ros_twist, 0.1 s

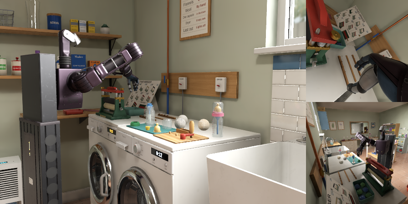R 514 -52 1063, 11 -11 -99, 95 30 8, 46, tips 12 10 104, 20 69 105, 5 69 105, -8 34 56, -18 33 50. Base. Camera -746 -1479 1157, 71 70 -9, 70 -71 0

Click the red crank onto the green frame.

twist: {linear: {x: 0.011, y: 0.016, z: -0.007}, angular: {x: 0.00, y: 0.00, z: 0.00}}
gripper: {position: 0.047}
thumb: {thumb_x: 0.000, thumb_y: 0.000, thumb_z: 0.000}
index: {index_x: 0.000, index_y: 0.000, index_z: 0.000}
middle: {middle_x: 0.000, middle_y: 0.000, middle_z: 0.000}
ring: {ring_x: 0.000, ring_y: 0.000, ring_z: 0.000}
little: {little_x: 0.000, little_y: 0.000, little_z: 0.000}
cmd_vel: {linear: {x: -0.031, y: -0.034}, angular: {z: -0.11}}
